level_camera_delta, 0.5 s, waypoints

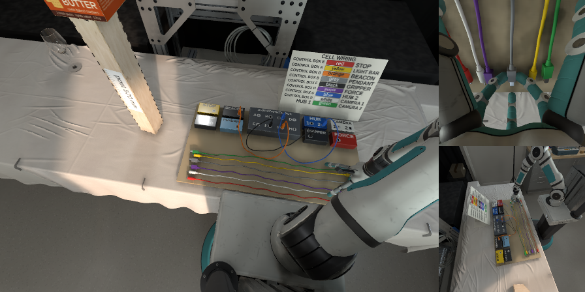R 567 839 264, 7 100 -1, 89 -5 44, 113, tips 0 -118 127, 112 -36 129, 10 9 144, -36 50 148, -12 -6 144. Base. Camera 870, 0 88 47, 100 0 0

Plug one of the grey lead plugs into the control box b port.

R545415483500500500485t500500500i500500500m491491493r500500500l511507493 B500500500
